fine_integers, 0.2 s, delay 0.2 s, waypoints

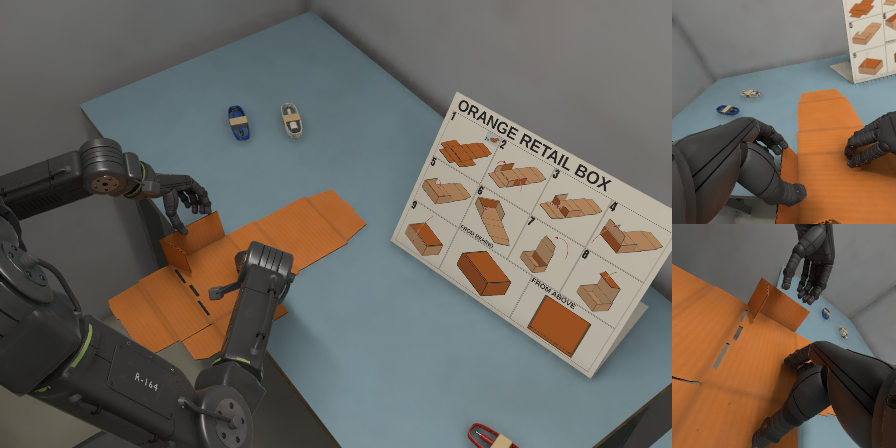R 426 -22 814, -4 1 -100, 34 94 0, 81, tips 12 -11 103, 18 89 104, 4 90 104, -11 90 102, -24 88 86. L 408 121 882, 11 -42 -90, -91 -41 8, 49, tips 13 -9 104, 17 -71 106, 4 -71 105, -10 -66 102, -23 -68 92. Base. Camera 95 -737 1878, 39 53 -75, 81 -59 0
42615,-2220,81437,-5308,-30510,-95,8060,1236,-1085,10310,1771,8903,10426,362,9013,10446,-1052,8994,10216,-2365,8788,8574,40846,12133,88170,23666,-14929,4683,4927,1291,-928,10449,1732,-7149,10569,352,-7081,10528,-1035,-6645,10219,-2321,-6814,9178,0,0,0

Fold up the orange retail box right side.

42467,-2299,80658,-5350,-30317,387,8060,1243,-1023,10365,1776,8898,10428,356,9092,10546,-1056,8989,10218,-2368,8783,8577,40948,12172,88345,23635,-14946,4669,6333,1291,72,10449,1732,-7949,10569,352,-7881,10528,-1035,-7945,10219,-2321,-7914,8978,23,-40,-2
